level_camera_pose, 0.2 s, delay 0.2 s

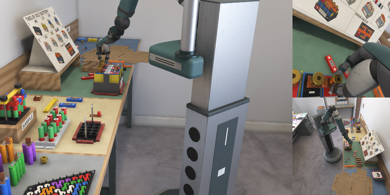R -206 478 1692, 0 100 0, -81 0 59, 7, tips 12 30 124, 18 60 126, 6 45 69. Base. Camera 1431, 1 37 93, 100 -4 0
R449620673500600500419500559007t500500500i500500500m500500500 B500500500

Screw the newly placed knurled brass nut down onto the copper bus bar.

R449620673500600500419500559011t506496500i496504500m500500499
